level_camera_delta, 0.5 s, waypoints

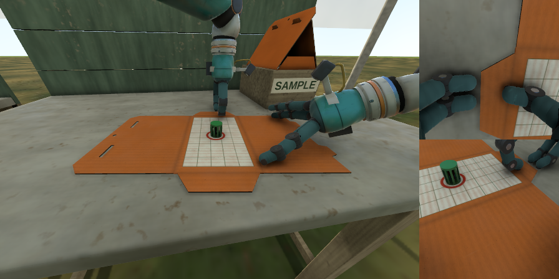R 119 141 269, -77 51 38, 42 -5 91, 126, tips 0 -103 125, 12 102 129, -12 102 129. L 32 149 390, -1 100 -8, 0 -8 -100, 25, tips 0 22 129, 12 -20 129, -12 -20 130. Base. Head 0 32. Camera 968, 0 52 85, 100 0 0

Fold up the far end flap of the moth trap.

R500512499499501499500t500502501i500500500m500500499 L500507490499500500501t500499499i500499501m500500501 B500500500
